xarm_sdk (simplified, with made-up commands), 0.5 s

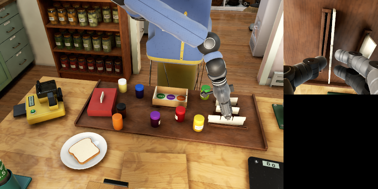R 705 321 943, -5 34 -94, -99 -13 0, 12, tips 0 -18 176, 15 16 178, -15 16 178. Base. Camera 1587 163 1714, -76 -21 -62, -24 97 -3
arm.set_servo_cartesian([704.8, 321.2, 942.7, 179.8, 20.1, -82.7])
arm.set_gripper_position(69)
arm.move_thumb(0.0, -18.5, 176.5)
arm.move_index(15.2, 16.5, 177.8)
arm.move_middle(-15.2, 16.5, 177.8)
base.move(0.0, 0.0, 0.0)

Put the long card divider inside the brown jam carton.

arm.set_servo_cartesian([704.3, 321.1, 921.9, 179.8, 20.1, -82.7])
arm.set_gripper_position(11)
arm.move_thumb(0.0, -11.5, 174.5)
arm.move_index(15.2, 10.4, 176.4)
arm.move_middle(-15.2, 10.4, 176.4)
base.move(-0.1, 0.2, 0.0)
